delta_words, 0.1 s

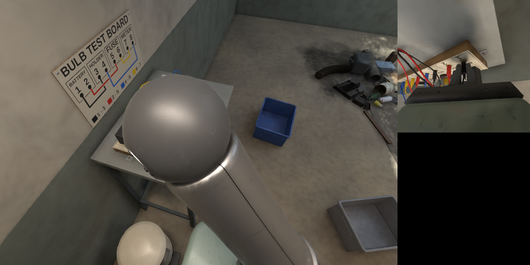R -213 626 383, -44 75 49, -74 0 -67, 11. Camera 1505, 0 81 58, 100 0 0

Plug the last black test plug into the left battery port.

R down 10 tipaway 0 close 11
